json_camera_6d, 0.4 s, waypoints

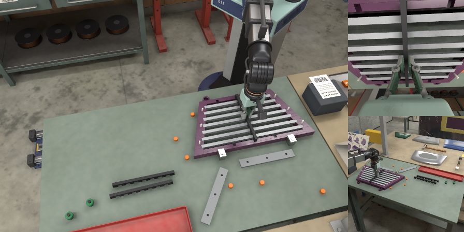R 277 -6 1116, 1 57 82, -98 18 -12, 9. Base. Camera 965, -1 -57 -82
{"arm": {"position": [0.277, -0.006, 1.116], "rotation": [0.218, 0.800, -0.559, -0.976, 0.182, -0.119], "gripper": 0.009}, "base": [0.000, 0.000, 0.000]}

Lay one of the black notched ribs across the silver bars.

{"arm": {"position": [0.277, -0.001, 1.123], "rotation": [0.218, 0.800, -0.559, -0.976, 0.182, -0.119], "gripper": 0.020}, "base": [0.000, 0.000, 0.000]}
